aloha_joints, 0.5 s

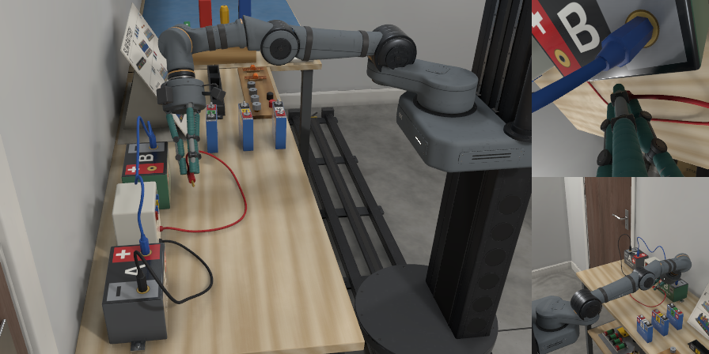R joints 41 -43 76 20 6 104 -53, 690 96 74, -4 62 -78, 30 -74 -60, 19. Torso joints 684. Base. Camera 670 1262 777, -11 -84 -53, -99 13 1
[0.714, -0.745, 1.332, 0.345, 0.098, 1.820, -0.917, 0.15, 0.684, 0.000, 0.000, 0.000]

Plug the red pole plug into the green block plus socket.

[0.662, -0.821, 1.166, 0.382, -0.175, 1.823, -0.974, 0.00, 0.684, 0.000, 0.000, 0.000]
